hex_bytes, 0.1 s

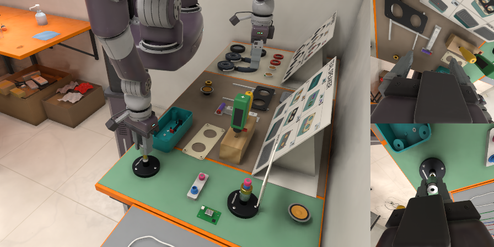R -126 573 619, 0 100 0, 80 0 -61, 27. L 246 411 905, 0 100 0, -20 0 -98, 94. Base. Camera 1462, 0 61 79, 100 0 0

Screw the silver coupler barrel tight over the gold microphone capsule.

7FF801812800800800FFF800800800800800800000800800800
